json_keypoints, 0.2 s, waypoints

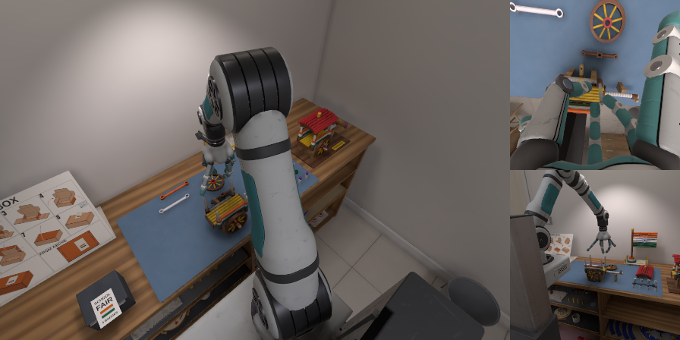R 548 -161 207, 0 0 -100, -74 -67 0, 27, tips 0 -22 147, 112 -36 130, 13 17 147, -13 17 147, -113 -37 129. Base. Camera 3 135 887, 51 -43 -74, -65 -76 0
{"arm": {"points": [547.4, -160.8, 326.8, 564.9, -144.9, 206.9, 530.3, -176.5, 206.8], "thumb": [0.0, -21.5, 146.8], "index": [111.6, -36.3, 130.4], "middle": [12.6, 17.2, 147.0], "ring": [-12.6, 17.5, 147.0], "little": [-112.8, -36.6, 129.2]}, "base": [0.0, 0.0, 0.000]}

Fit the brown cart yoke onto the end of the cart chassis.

{"arm": {"points": [561.1, -165.8, 324.9, 583.2, -155.2, 204.9, 539.3, -176.5, 204.9], "index": [113.0, -36.7, 129.4], "middle": [13.6, 18.2, 147.0], "ring": [-13.6, 18.5, 147.0], "little": [-112.9, -36.6, 129.4]}}
